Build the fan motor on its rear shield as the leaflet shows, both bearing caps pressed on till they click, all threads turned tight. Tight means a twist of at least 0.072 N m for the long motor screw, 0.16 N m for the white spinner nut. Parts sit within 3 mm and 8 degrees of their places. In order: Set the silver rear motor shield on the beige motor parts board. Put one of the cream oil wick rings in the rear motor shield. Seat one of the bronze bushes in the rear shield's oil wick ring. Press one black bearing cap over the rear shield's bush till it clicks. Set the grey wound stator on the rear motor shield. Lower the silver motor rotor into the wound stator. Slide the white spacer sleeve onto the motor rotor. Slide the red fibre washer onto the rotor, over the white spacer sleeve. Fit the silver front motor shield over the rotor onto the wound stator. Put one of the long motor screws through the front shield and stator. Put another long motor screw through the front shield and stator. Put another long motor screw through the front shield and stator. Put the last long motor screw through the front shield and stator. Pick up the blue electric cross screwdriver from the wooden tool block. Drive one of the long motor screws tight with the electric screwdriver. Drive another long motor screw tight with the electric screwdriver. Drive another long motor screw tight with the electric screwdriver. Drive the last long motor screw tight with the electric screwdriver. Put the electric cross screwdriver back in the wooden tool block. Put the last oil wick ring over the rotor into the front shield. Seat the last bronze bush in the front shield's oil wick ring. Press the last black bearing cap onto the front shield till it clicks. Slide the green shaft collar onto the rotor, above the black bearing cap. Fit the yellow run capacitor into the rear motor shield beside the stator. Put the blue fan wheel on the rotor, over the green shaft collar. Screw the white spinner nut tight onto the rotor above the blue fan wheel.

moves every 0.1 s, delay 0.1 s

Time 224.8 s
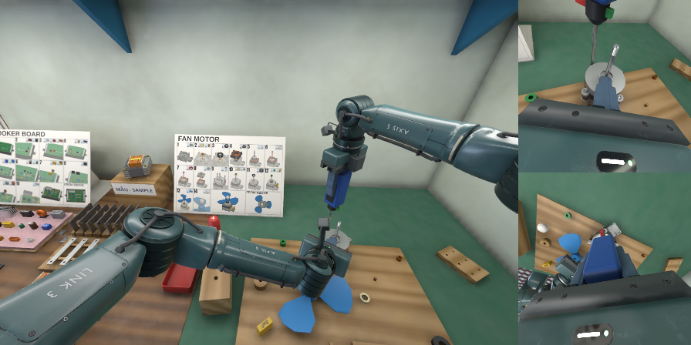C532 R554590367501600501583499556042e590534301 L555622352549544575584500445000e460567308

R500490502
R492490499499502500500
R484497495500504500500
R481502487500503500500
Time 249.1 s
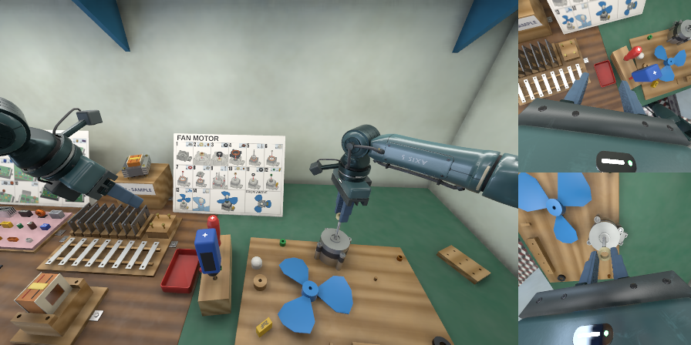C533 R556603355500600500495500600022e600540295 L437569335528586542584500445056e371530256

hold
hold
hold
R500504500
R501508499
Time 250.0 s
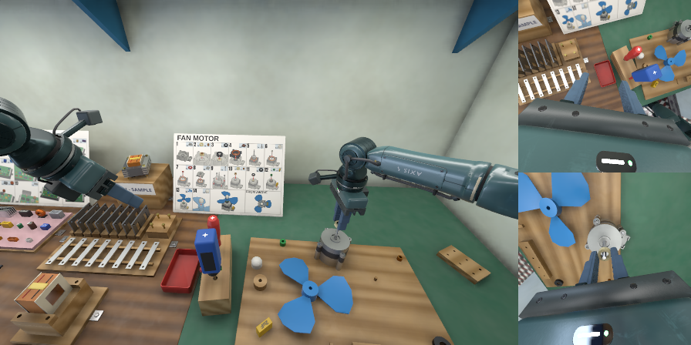C533 R556613355500600500495500600022e600545295 L437569335528586542584500445056e371530256

R500521500
R500515500
R500508500
R500504500
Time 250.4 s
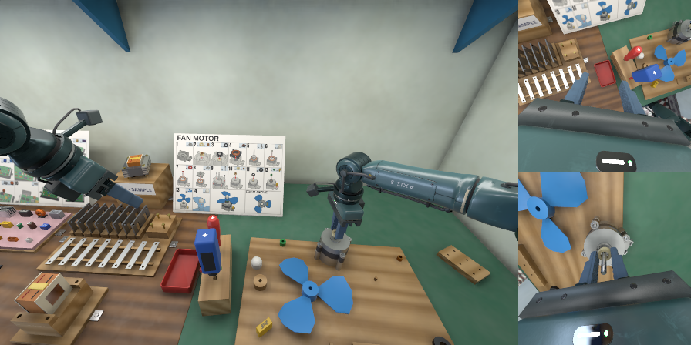C533 R556620354500600500495500600022e599548295 L437569335528586542584500445056e371530256

R500502500
hold
hold
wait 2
R500500500500500502500
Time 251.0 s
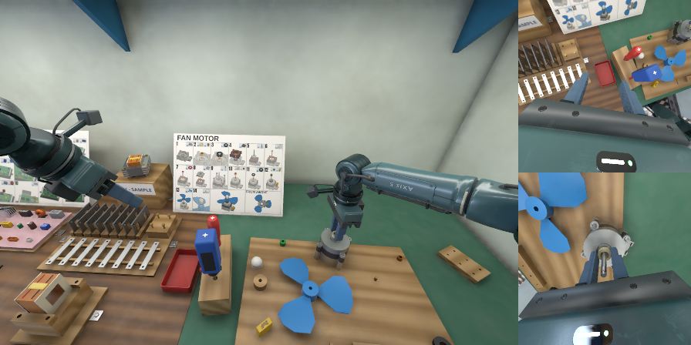C533 R556620354500600500495500600022e599548295 L437569335528586542584500445056e371530256

R499501500500500504500
R498502499500500507500
R498502499500500508500
R499504499500500507500
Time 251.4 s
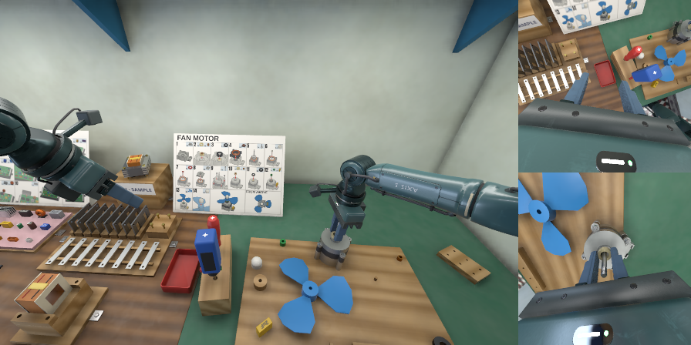C533 R556621354493600500495500600022e600549294 L437569335528586542584500445056e372530256

R500505500500500505500
R502504500499500503500
R504502501500500500500
R503501501500500495500
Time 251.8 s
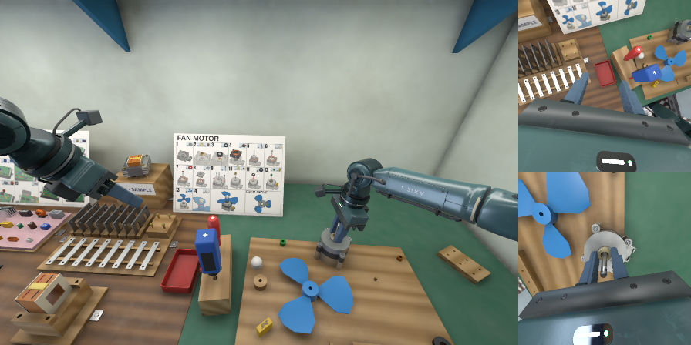C533 R556622354486599499495500600022e602551293 L437569335528586542584500445056e372530256

R501501500501500491500
R500500500501500490500
R499500500500500492500
hold
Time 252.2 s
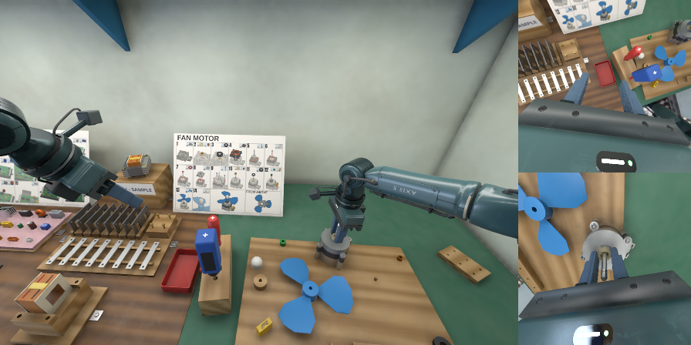C533 R557623354498600500495500600022e600550294 L437569335528586542584500445056e372530256

hold
R500500500
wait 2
R500500500500500500510
hold
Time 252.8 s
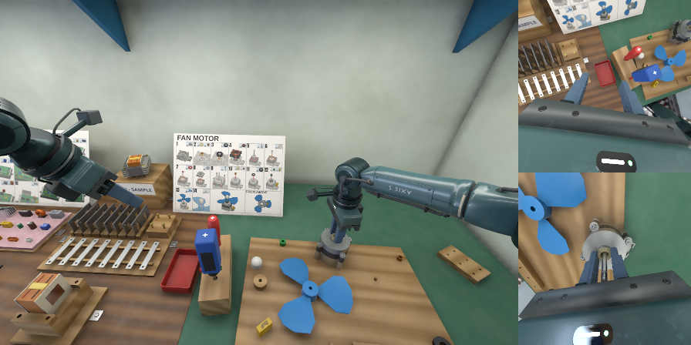C533 R556623354500600500494500600022e599550295 L437569335528586542584500445056e371530256

hold
hold
R500493500
R500480500
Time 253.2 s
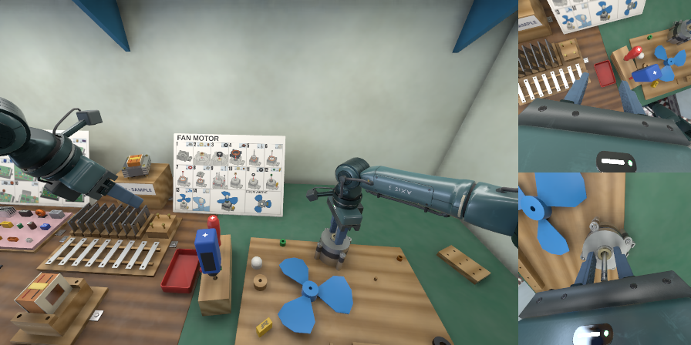C533 R556622354500600500494500600032e599549295 L437569335528586542584500445056e371530256

R499465500
R500455499
R508462499500500500496
R522484498
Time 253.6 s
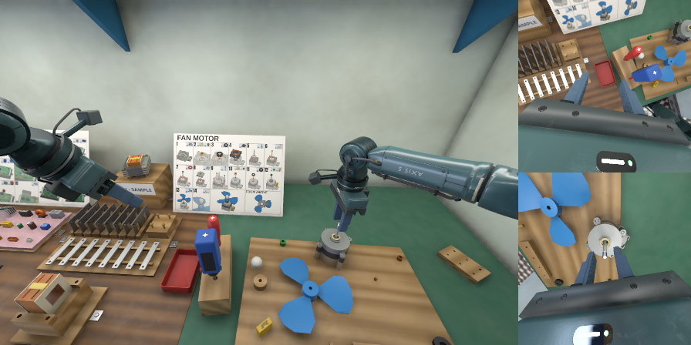C533 R558606354500600500495500600032e602542294 L437569335528586542584500445056e372530256

R535507496e519499487
R543521496
R546525496
R547527495
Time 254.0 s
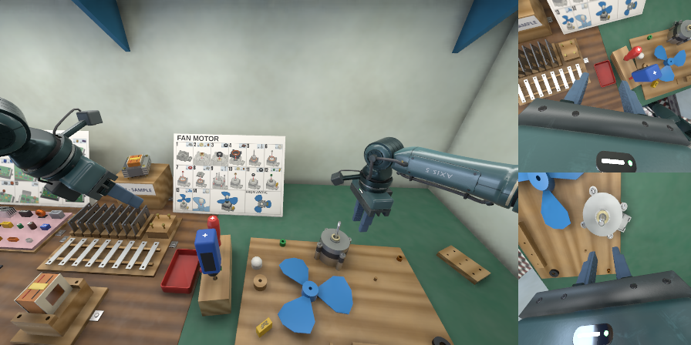C533 R572611353500600500495500600028e608543289 L437569335528586542584500445056e371530256

R547527495
R547526496
R546526496
R545526496
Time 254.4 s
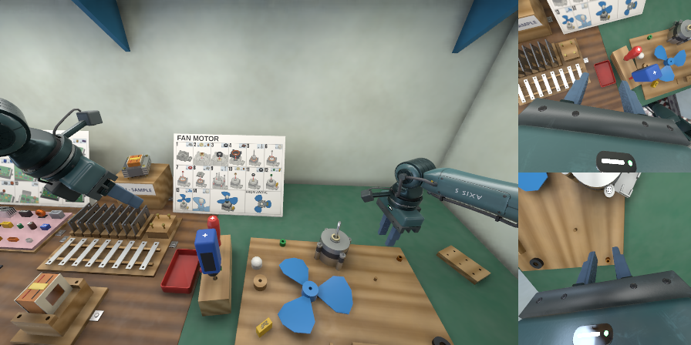C533 R595623351500600500494500600028e616549281 L437569335528586542584500445056e371530256

R535526497
R520525498
R507520500
R502513500
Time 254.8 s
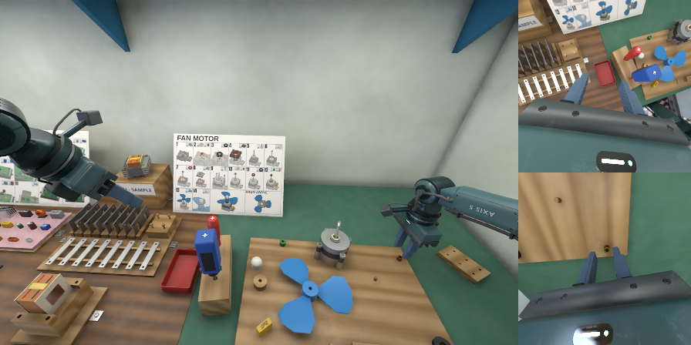C533 R605634350500600500494500600028e616553280 L437569335528586542584500445056e371530256

R500506500
R500502500
hold
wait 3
R501502501
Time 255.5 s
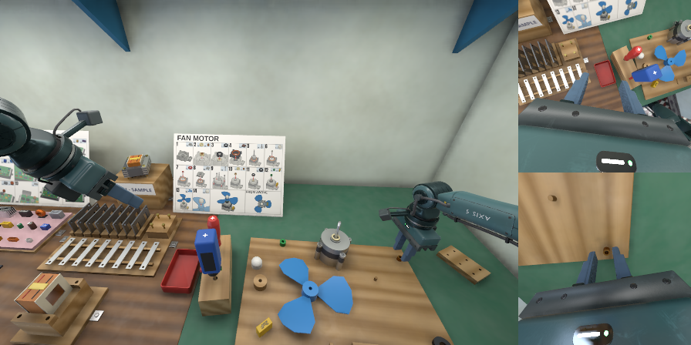C533 R605635350500600500494500600028e616554280 L437569335528586542584500445056e371530256

R503504502
R503508502
R503510502
R502510501
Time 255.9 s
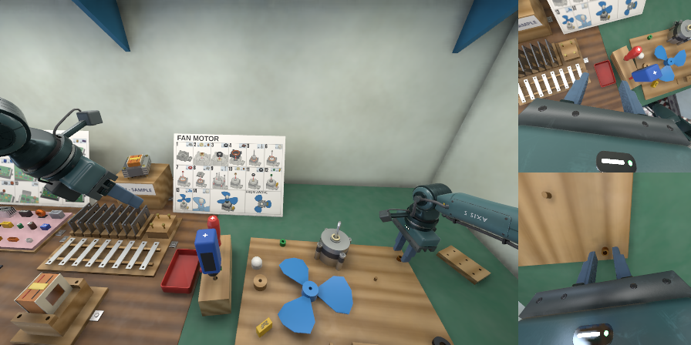C533 R606638350500600500494500600028e615555281 L437569335528586542584500445056e371530256

R501508501
R500505500
R500503500
hold
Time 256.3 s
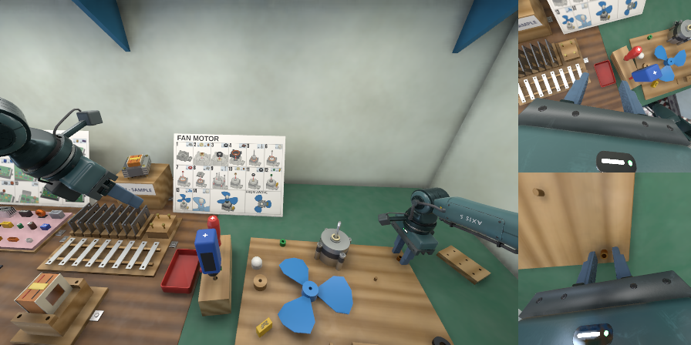C533 R607641351500600500494500600028e614557282 L437569335528586542584500445056e371530256

hold
R500500500500500500479
hold
hold
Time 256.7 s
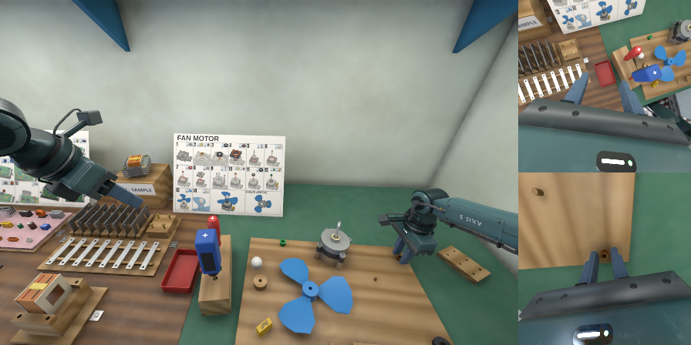C533 R607641351500600500494500600019e614557282 L437569335528586542584500445056e371530256

hold
hold
hold
R500490500
R499479500
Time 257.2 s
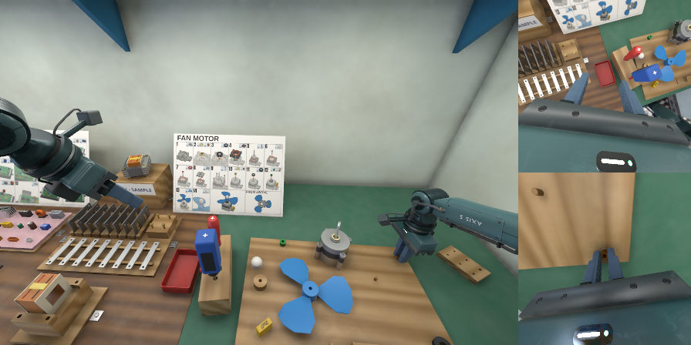C533 R607640350500600500494500600013e614557281 L437569335528586542584500445056e371530256

R496470500
R492467500
R480468502e502483500
R468471503e497484506
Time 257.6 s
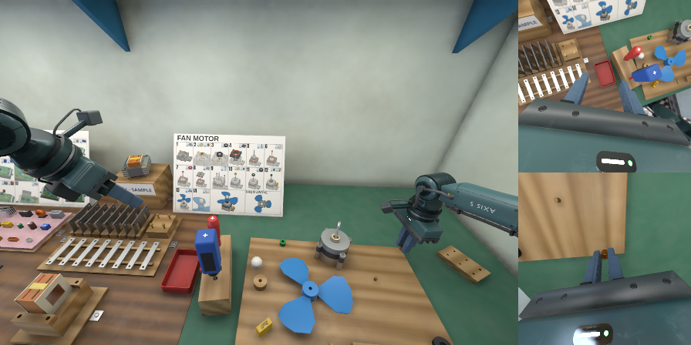C533 R602626351500600500495500600013e617550280 L437569335528586542584500445056e371530256

R458474503
R454475503
R451475504
R451475504
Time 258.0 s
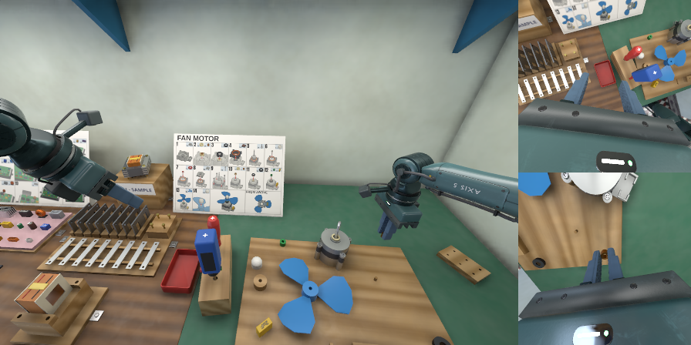C533 R586616352501600500495500600013e614546284 L437569335528586542584500445056e371530256

R451476504
R453476504
R461480503
R472486503
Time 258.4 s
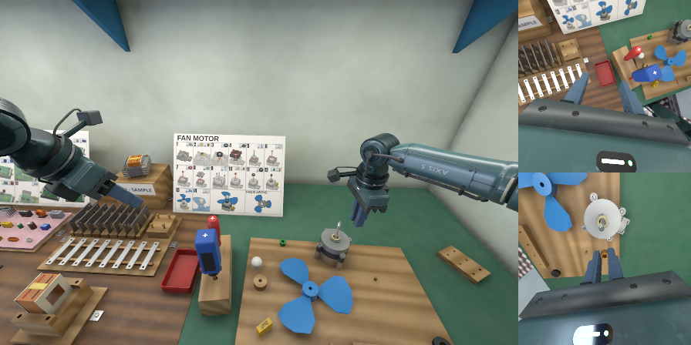C533 R565606354500600500495500600013e606542290 L437569335528586542584500445056e371530256

R483492502
R491496501
R496498500
hold
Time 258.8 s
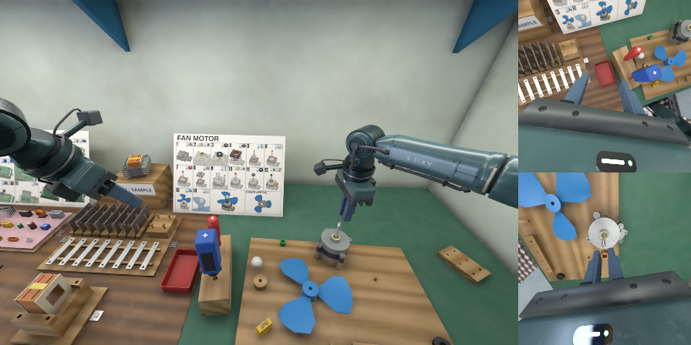C533 R558603355500600500495500600013e602540294 L437569335528586542584500445056e371530256

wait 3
R500501500
R498503500
R497504500
R496504500
